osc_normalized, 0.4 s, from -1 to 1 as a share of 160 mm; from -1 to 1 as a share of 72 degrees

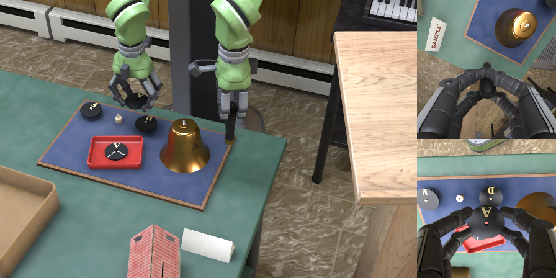R 512 -196 122, 0 0 -100, 35 94 0, 40, tips 19 -28 146, 18 28 146, -18 29 146, -18 -29 146. L 678 26 228, 0 0 -100, -100 -9 0, 0, tips 19 4 146, 18 -5 146, -18 -5 146, -18 5 146. Base. Camera 1614 -53 1065, -71 2 -70, 2 100 1

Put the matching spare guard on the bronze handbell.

[0.295, 0.421, 0.144, -0.001, -0.002, 0.000, 0.61, 0.000, 0.000, 0.000, 0.000, 0.000, 0.000, 0.000, 0.000, 0.000, 0.000, 0.000, 0.000, 0.000, 0.000, 0.000, 0.000, 0.000, 0.000, 1.00, 0.000, 0.000, 0.000, 0.000, 0.000, 0.000, 0.000, 0.000, 0.000, 0.000, 0.000, 0.000, 0.000, 0.000, 0.000]
